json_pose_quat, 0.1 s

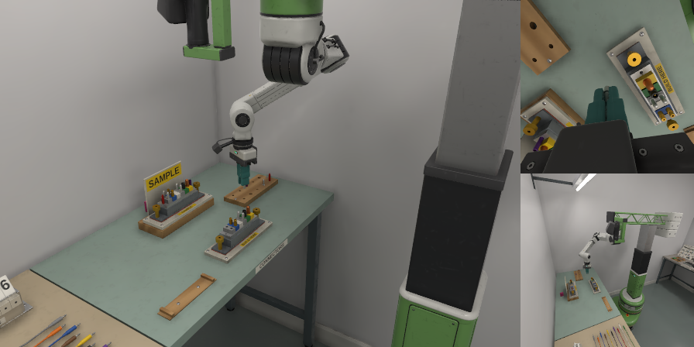R 590 -176 953, 0 0 -100, -91 42 0, 6. Base. Camera -170 939 1614, 48 -77 -43, -85 -53 -1
{"arm": {"position": [0.590, -0.176, 0.953], "rotation": [0.000, 0.538, -0.843, 0.003], "gripper": 0.006}, "base": [0.000, 0.000, 0.000]}

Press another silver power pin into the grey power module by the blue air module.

{"arm": {"position": [0.573, -0.127, 0.958], "rotation": [0.003, 0.571, -0.821, -0.001], "gripper": 0.000}}
